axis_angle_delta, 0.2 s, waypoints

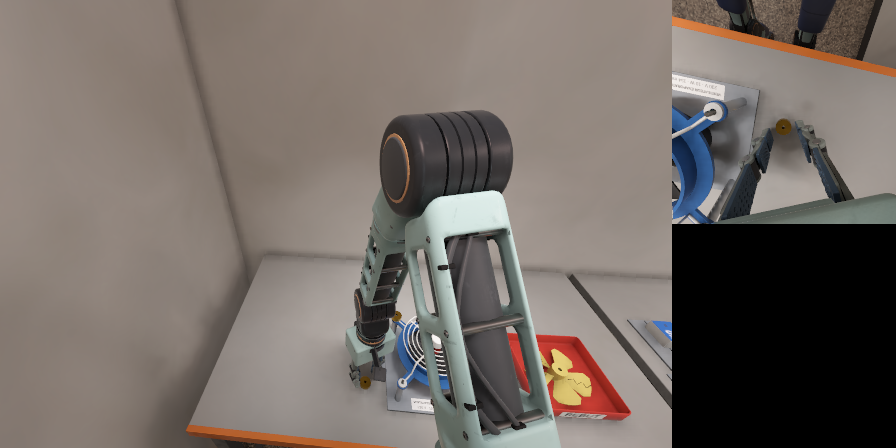R 358 105 854, 0 -1 -100, -47 88 0, 42. Base. Camera 7 144 1575, 81 9 -59, 11 -99 0

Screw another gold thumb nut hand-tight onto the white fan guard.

position: 0.0 0.0 -1.9; rotation: -0.12 0.14 -0.98 0.1
base: 0.0 0.0 0.0
